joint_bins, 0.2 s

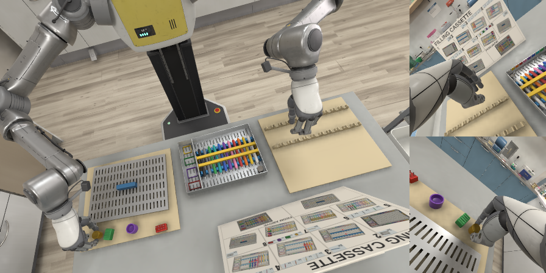R joints 50 61 -63 93 45 -52 54, 738 -355 32, 0 -1 -100, 100 1 0, 11, tips 15 31 134, 16 68 136, 6 47 80, -10 43 71. L joints 38 79 -44 129 47 -68 64, 593 342 152, 1 -1 -100, -100 1 -1, 15, tips 16 -35 135, 26 -66 136, 7 -67 136, -11 -44 71. Torso joints 751. Base. Camera 882 85 721, -50 -2 -87, 21 97 -15

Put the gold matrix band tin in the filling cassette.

128 128 128 128 128 128 128 0 128 133 126 129 124 126 128 128 126 128 128 126 128 128 128 128 128 128 128 38 128 128 128 128 128 128 128 128 128 128 128 128 128 128 128 128
